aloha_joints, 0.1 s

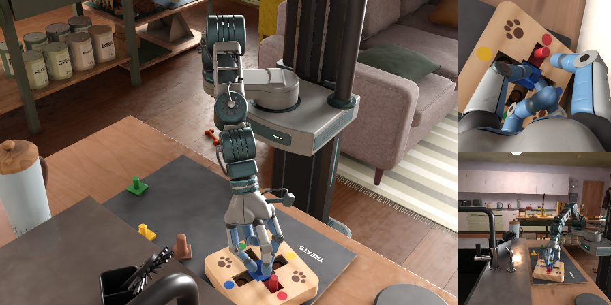R joints 50 -93 50 76 -9 22 80, 579 328 857, 28 46 -84, 86 -52 0, 13, tips 0 -20 158, 48 0 158, 0 12 159, 23 0 98. Torso joints 564. Camera 1205 759 1712, -62 -51 -59, -64 77 0
[0.870, -1.624, 0.872, 1.330, -0.158, 0.382, 1.400, 0.08, 0.000, -0.020, 0.158, 0.048, 0.000, 0.158, 0.000, 0.012, 0.159, 0.023, 0.000, 0.098, 0.564]

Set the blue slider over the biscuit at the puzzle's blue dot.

[0.864, -1.603, 0.879, 1.318, -0.167, 0.388, 1.392, 0.00, 0.000, -0.011, 0.155, 0.048, 0.000, 0.158, 0.000, 0.000, 0.152, 0.023, 0.000, 0.099, 0.564]
